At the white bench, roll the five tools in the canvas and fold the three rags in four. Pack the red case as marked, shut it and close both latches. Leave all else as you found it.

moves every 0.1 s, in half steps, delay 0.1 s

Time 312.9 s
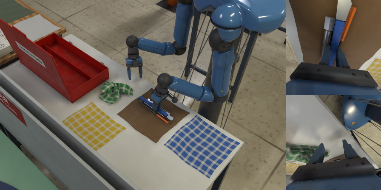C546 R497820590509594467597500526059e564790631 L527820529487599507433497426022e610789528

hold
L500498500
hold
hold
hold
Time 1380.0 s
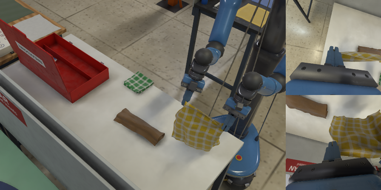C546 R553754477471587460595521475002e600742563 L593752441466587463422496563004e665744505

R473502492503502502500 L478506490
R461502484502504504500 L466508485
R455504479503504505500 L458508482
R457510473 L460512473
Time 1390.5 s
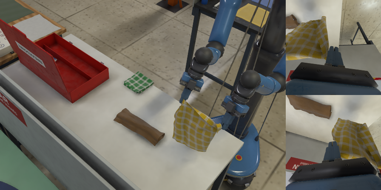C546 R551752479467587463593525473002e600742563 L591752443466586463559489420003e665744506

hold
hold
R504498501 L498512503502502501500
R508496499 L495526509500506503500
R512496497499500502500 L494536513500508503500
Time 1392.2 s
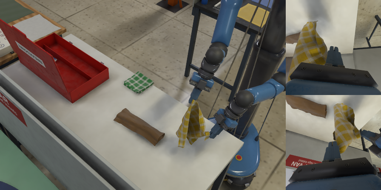C546 R561750476465586462593526473002e605742562 L585781453450583475538496408002e676750515

hold
hold
hold
hold
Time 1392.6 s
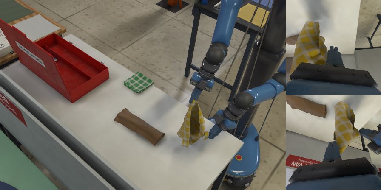C546 R561750476465586462593526473002e605742562 L585783453449583476537496407002e677750515

hold
L500500500500500500532
hold
hold
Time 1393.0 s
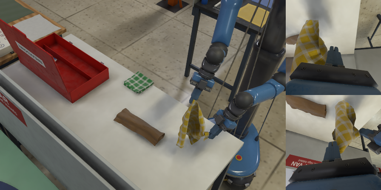C546 R561750476465586462593526473002e605742562 L585783453449583476537496407002e677750515

hold
hold
hold
hold
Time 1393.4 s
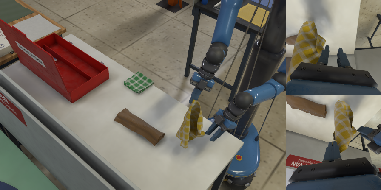C546 R561750476465586462593526473002e605742562 L585783453449583476537496407034e677750515

hold
hold
hold
hold
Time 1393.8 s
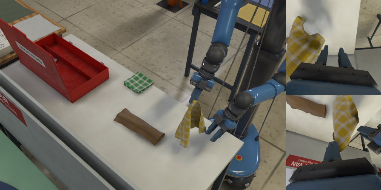C546 R561750476465586462593526473002e605742562 L585783453449583476537496407034e677750515

hold
hold
hold
L512496502498506503500
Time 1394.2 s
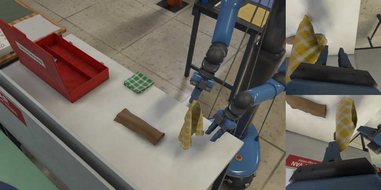C546 R561750476465586462593526473002e605742562 L585783453449583476537496407034e677750515

L526494503498512506500
L540494501498518509500
L544492502497520510500
L543494507496520512500
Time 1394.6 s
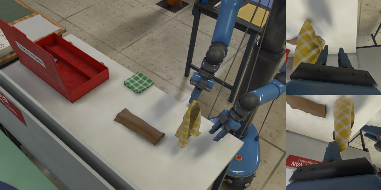C546 R561750476465586462593526473002e605742562 L590782454444580480529496404034e682752517

L537500514497520510500
L527512527499516507500
L517522537502512504500
L512528543503510502500
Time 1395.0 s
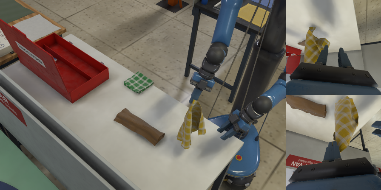C546 R562750476465586462593526473002e605742562 L598783457436576487515496401034e689754522

L512526543503510502500
L513526541502510504500
L513524536502508504500
L510518529503508502500
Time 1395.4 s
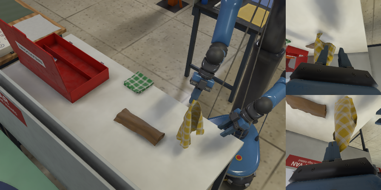C546 R561750476465586462593526473002e605742562 L601789466433574493508498400034e695755528

L507514523503506502500
hold
R500500500 L500502503
hold
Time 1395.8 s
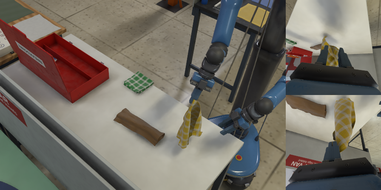C546 R561750476465586462593526473002e605742562 L603792471432573497504500400034e697755531

hold
hold
hold
hold
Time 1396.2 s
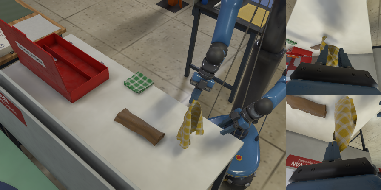C546 R561750476465586462593526473002e605742562 L603792471432573497504500400034e697755531

hold
hold
hold
hold
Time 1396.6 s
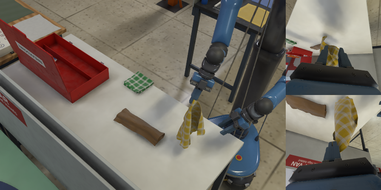C546 R561750476465586462593526473002e605742562 L603792471432573497504500400034e697755531

hold
hold
hold
hold
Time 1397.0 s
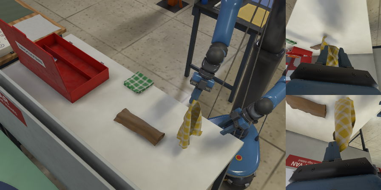C546 R561750476465586462593526473002e605742562 L603792471432573497504500400034e697755531

hold
hold
hold
hold
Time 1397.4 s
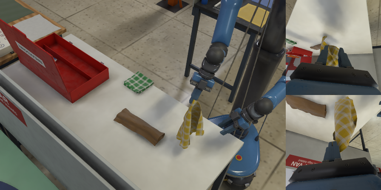C546 R561750476465586462593526473002e605742562 L603792471432573497504500400034e697755531

hold
hold
hold
hold
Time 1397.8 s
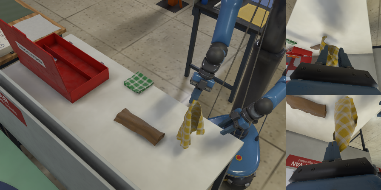C546 R561750476465586462593526473002e605742562 L603792471432573497504500400034e697755531

hold
hold
hold
hold
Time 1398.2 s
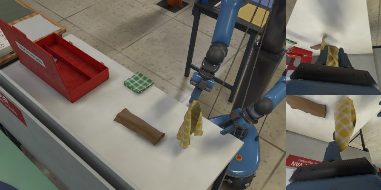C546 R561750476465586462593526473002e605742562 L603792471432573497504500400034e697755531

hold
hold
hold
hold
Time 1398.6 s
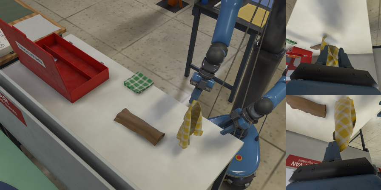C546 R561750476465586462593526473002e605742562 L603792471432573497504500400034e697755531

hold
hold
hold
hold
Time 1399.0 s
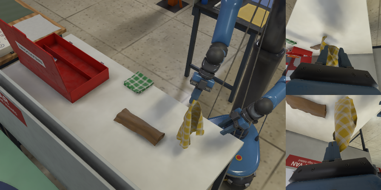C546 R561750476465586462593526473002e605742562 L603792471432573497504500400034e697755531

hold
L500500500500502500500
L495504493499506502500
L488508483500512503500
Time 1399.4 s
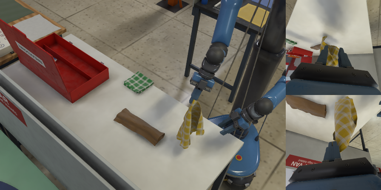C546 R561750476465586462593526473002e605742562 L602792471431573498502500400034e697755531

L483512473502516504500
L479514468501520506500
L479514468501522506500
L479514468501522506500
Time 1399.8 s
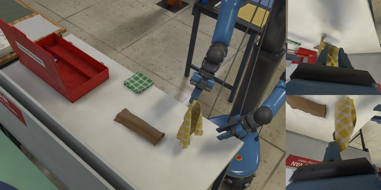C546 R561750476465586462593526473002e605742562 L598795465429570508489500401034e692754523

L479514468501522506500
L480514471501522506500
L484510475501518506500
L488506483500512503500
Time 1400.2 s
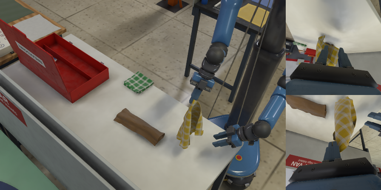C546 R561750476465586462593526473002e605742562 L594798458428567521472500404034e684751511

hold
L501500498
L502500501
hold
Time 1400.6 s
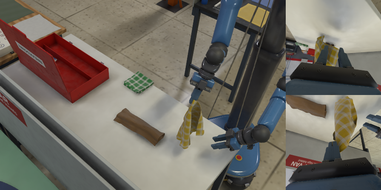C546 R561750476465586462593526473002e605742562 L593799456429566523469500405034e681749507

hold
hold
hold
hold
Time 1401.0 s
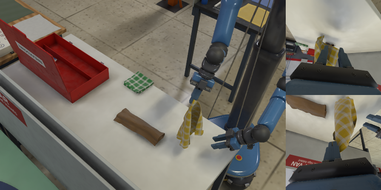C546 R561750476465586462593526473002e605742562 L593799457429566523469500405034e681749507

hold
hold
hold
hold
hold
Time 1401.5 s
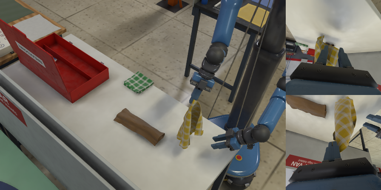C546 R561750476465586462593526473002e605742562 L593799457429566523469500405034e681749507

hold
hold
hold
hold
